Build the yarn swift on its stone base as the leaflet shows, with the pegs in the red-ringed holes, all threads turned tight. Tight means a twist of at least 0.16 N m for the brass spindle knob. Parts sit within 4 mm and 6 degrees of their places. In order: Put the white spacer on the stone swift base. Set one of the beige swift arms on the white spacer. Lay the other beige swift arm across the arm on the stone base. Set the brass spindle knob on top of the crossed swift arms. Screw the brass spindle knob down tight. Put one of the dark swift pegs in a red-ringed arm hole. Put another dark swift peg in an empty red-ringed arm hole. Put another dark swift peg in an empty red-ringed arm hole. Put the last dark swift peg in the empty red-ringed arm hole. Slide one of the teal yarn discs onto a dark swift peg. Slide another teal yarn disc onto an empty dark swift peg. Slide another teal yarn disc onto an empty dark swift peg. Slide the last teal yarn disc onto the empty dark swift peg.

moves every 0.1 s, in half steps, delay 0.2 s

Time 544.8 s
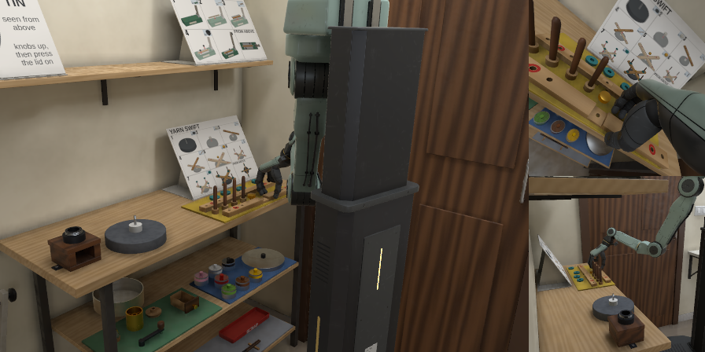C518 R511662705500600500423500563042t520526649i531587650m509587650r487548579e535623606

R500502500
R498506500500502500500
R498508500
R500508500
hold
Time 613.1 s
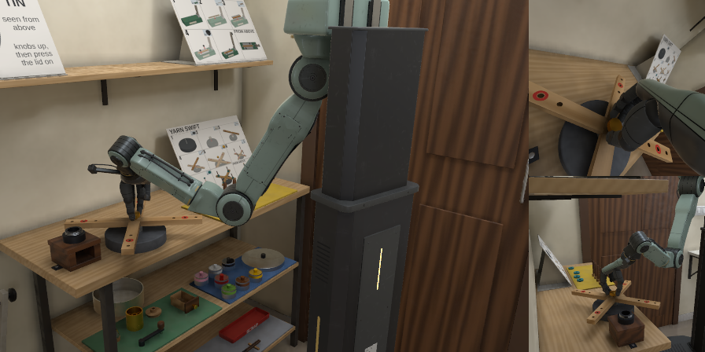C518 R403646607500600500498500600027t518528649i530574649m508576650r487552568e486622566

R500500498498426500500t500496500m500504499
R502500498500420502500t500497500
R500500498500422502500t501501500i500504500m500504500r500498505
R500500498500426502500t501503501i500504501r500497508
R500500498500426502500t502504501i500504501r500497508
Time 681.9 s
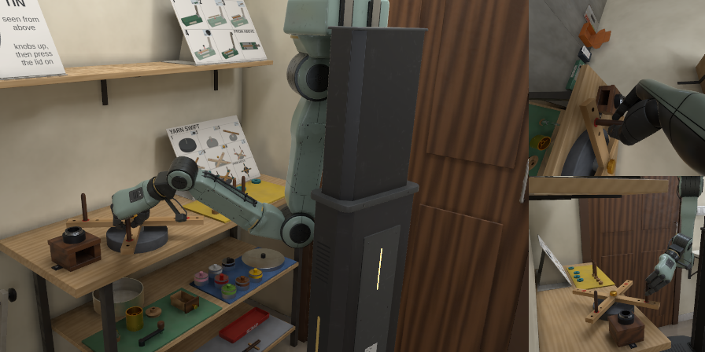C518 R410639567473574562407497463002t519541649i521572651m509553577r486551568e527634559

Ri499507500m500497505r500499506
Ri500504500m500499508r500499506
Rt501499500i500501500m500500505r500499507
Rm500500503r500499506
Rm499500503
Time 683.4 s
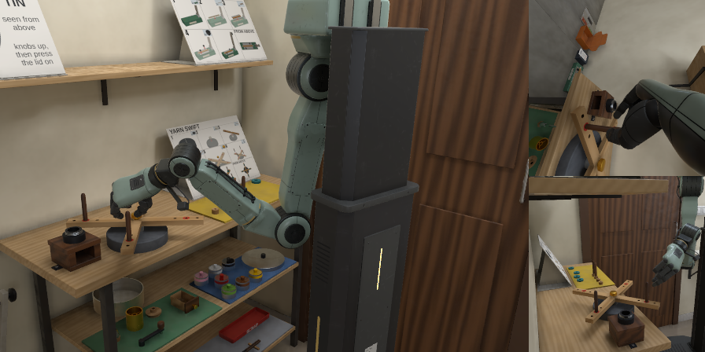C518 R412628560473574562407497463013t520533649i521579650m508552590r486549579e522633557

R517472563500518498500
R524486585500518500500
R528498595502516500500
R530506597502514498500
R528508595502516500500
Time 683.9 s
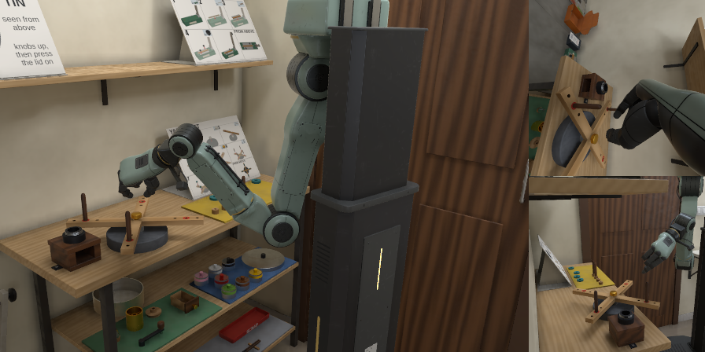C518 R417618576485574565402498480014t520533649i521579650m508552590r486549579e515632557

R528510597502516500500
R530512597502516500500
R532512595502518500500
R534514593502518500500
R538516592500516498500
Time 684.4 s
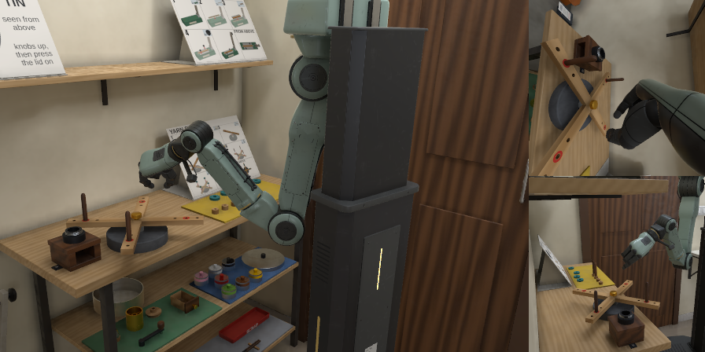C518 R425620600494574567400498493014t520533649i521579650m508552590r486549579e521633561

R540516590500516498500
R544516588502516500500
R546518588502518500500
R550518586502518500500
R552520584502516500500
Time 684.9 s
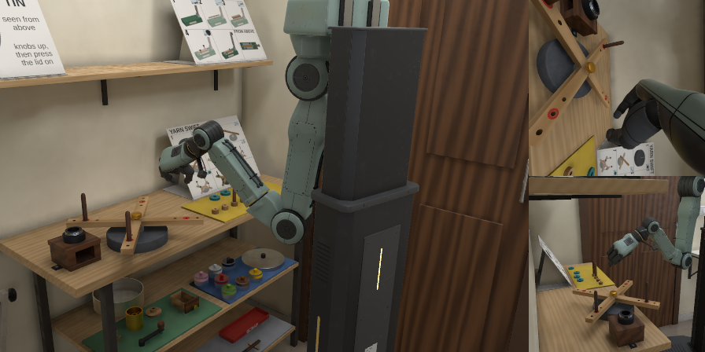C518 R438625628506575566401499510014t520533649i521579650m508552590r486549579e525634564

R554522582502516498500
R558520580502516498500
R558520580502518500500
R560522579502518500500
R559524577502516500500
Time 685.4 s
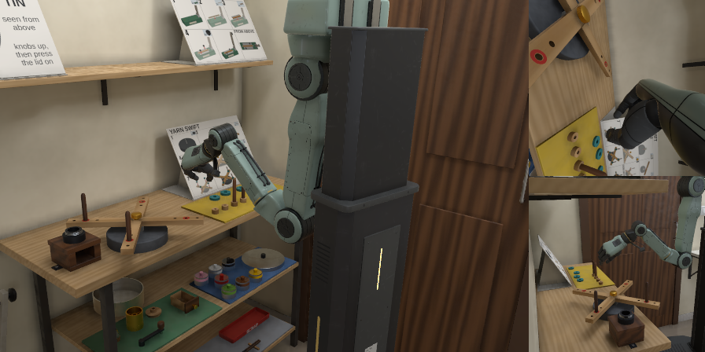C518 R452630649516574565403500525014t520533649i521580650m508552590r486549579e527634565

R557526576502516500500
R555528574502516498500
R543536558502514498500
R528544539502514498500
R515538519502510500500
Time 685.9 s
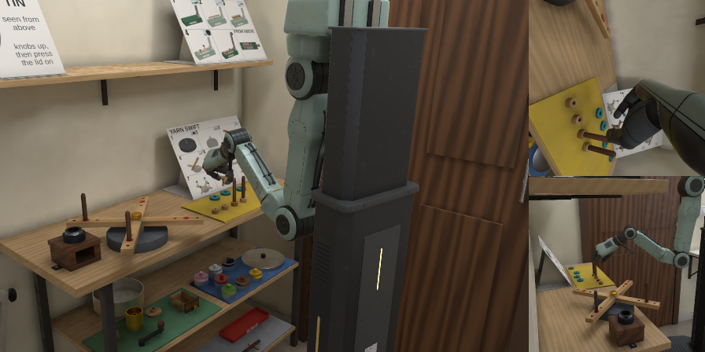C518 R470638672527574561409500541014t520533649i521580650m508552590r486549579e528634568

R504526506502506500500
R500514500
hold
hold
hold
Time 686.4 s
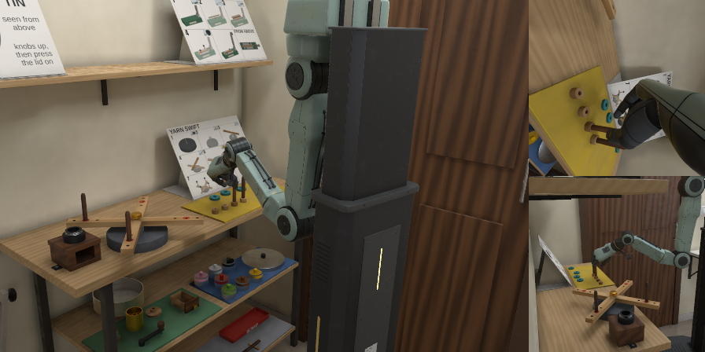C518 R473645676532574560412500547014t520533649i521580650m508552590r486549579e529634567

R500502504
R504506510
R509514518
R511522522
R511524522
R511520522
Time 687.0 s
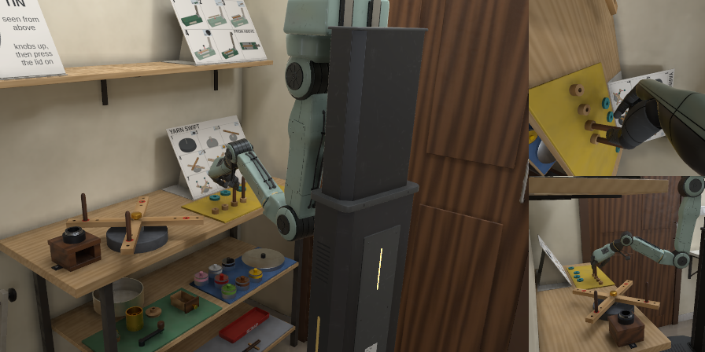C518 R474648679532574560412500547014t520533649i521580650m508552590r486549579e528634567

R509514516
R504510510
hold
hold
Rt500502500i500498500
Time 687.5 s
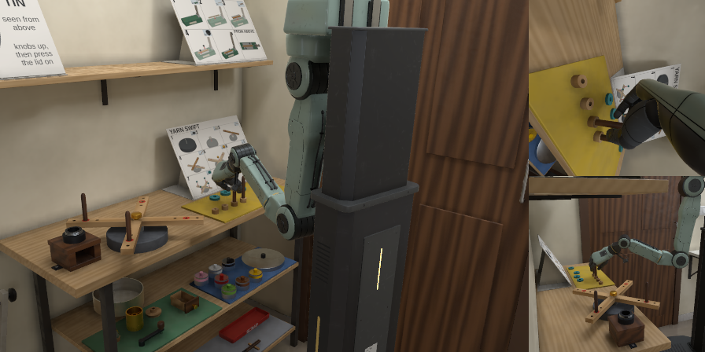C518 R476652684532574560412500547014t520533649i521580650m508552590r486549579e528634568

Rt500505500i500494500
hold
Rt500504500i501494500
Rt500504500i501494500
Rt500504500i501494500
Rt500504500i501494500
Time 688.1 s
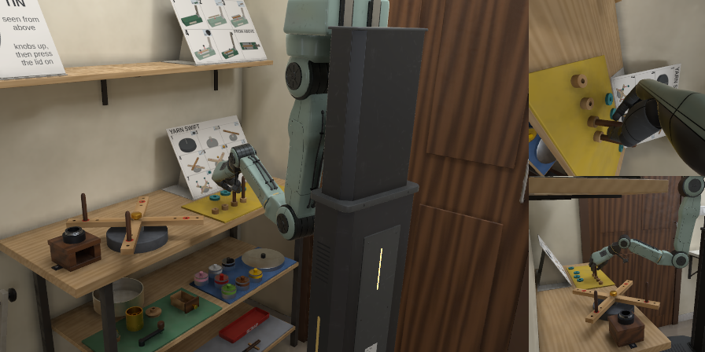C518 R476652684532574560412500547006t520538649i521573650m508552590r486549579e528634568

Rt500503499i500496499
Rt501510497i502489496m500500497r500500498
Rt502518494i503483493m500499496r500500496
Rt502519493i503482492
Rt502520493i503481493m500500496r500500497
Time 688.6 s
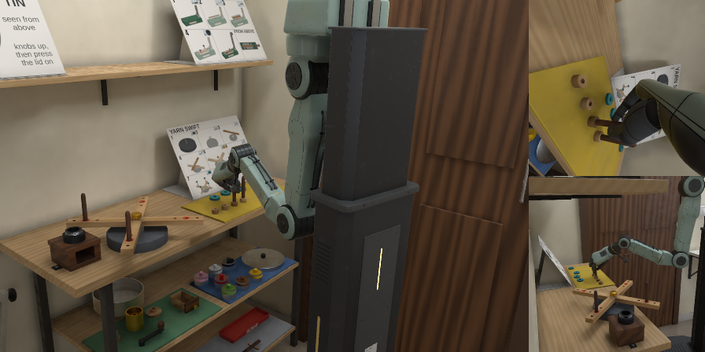C518 R476652684532574560412500547001t520540649i522568650m508552588r486549578e528634568

Rm500500496r500500497
Rt502519494m500500496r500500497
Rm500500496r500501497
R502498500m500500496r500501497
R502490500
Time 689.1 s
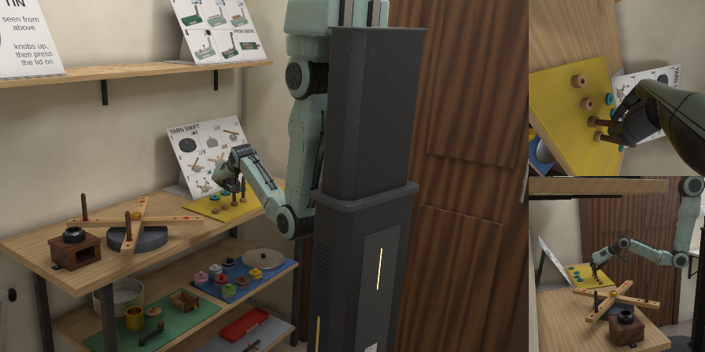C518 R476652684532574560412500547000t520541648i523568650m508552582r486549573e528634568

R500480500m500501497r500501497
R500468500
R500460498500496500500
R494454494500490500500m500501498r500501499
R479454489500486500500
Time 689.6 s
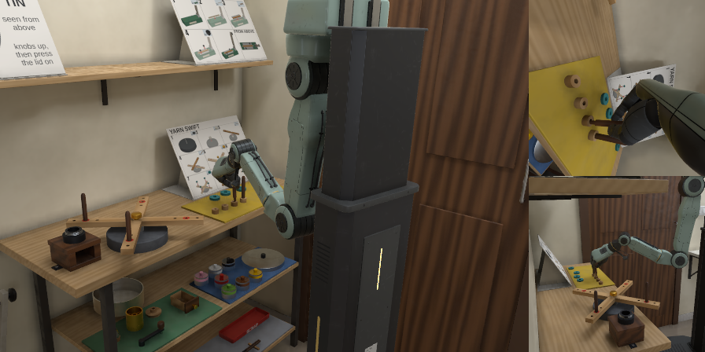C518 R476647683531574560411500546000t519542648i523568651m508553577r486550569e528634569

R455458478498486500500
R432464465498484498500
R418468458500482500500
R412470454500480500500
R412472454500480500500t504518494
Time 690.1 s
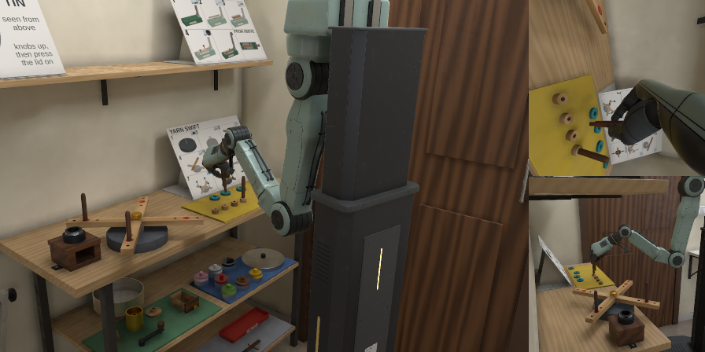C518 R464635677523573564406500534000t519542648i523568651m508554575r486551568e524633573

R412472454500480500500
R410476454498478502500
R410478454498478502500
R410480454498478500500
R410482452500478500500
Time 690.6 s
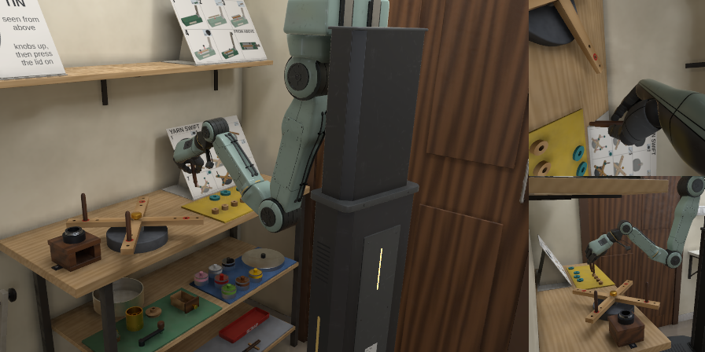C518 R439628664510573567401500515000t519542648i523568651m508554575r486551568e516631577

R410484452500478502500t505519494
R410486454498478502500
R412490454498480500500
R416494458500482502500
R434504467500482502500
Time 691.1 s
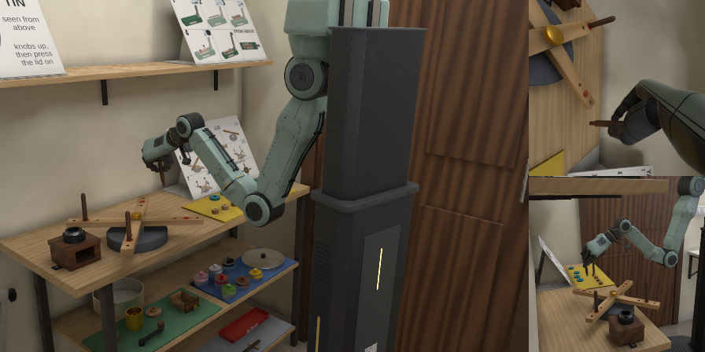C518 R413623651497574568400501494000t520542648i523568651m508554575r486551568e505628579

R459518478498484502500
R482532491498488502500
R498544498500490500500
R502538500
R502528502
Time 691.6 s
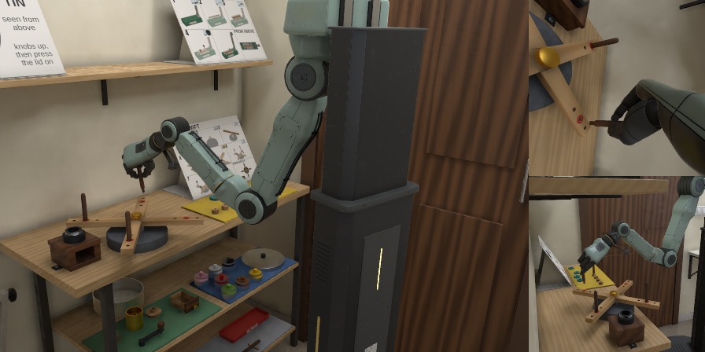C518 R400628644487574566402501481000t520542648i523568651m508554575r486551568e499626579

R500514500
R500504500
hold
hold
R500500502498500510500
R502500502497500516500
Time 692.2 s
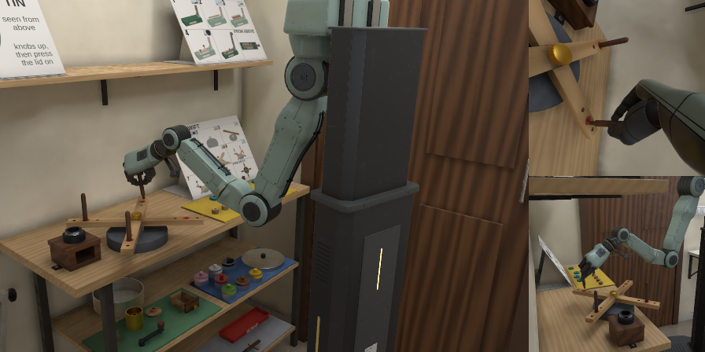C518 R400633644486574566402501479000t520542648i523568651m508554575r486551568e502628578

R504506502496500510500
R500512500498500506500
R498514500t506519494
R500516500
R500514500
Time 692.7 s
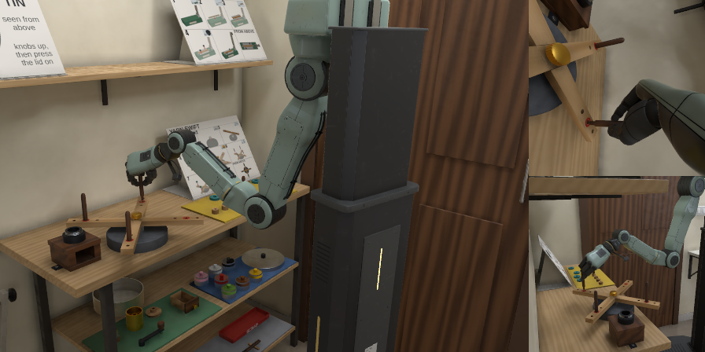C518 R400634644480574565402492480000t520542648i523568651m508554575r486551568e506629577

R502512500
hold
hold
Rt502518494
hold
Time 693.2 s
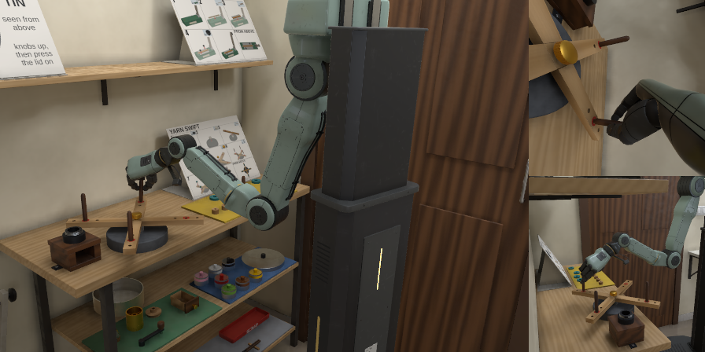C518 R400638644480573565402491480000t523542649i523568651m508554575r486551568e507629576

hold
R498502500
R496504498
R496504498
R496504500t502514496i502485495
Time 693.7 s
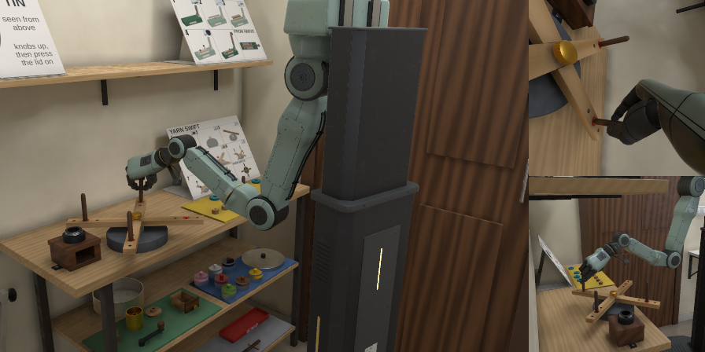C518 R400638644480573565402491480000t522542649i523568651m508554575r486551568e507629576

Rt500505499i500495499
Rt500499500i499500500
Ri500501500
Rt500499500
Ri500501500
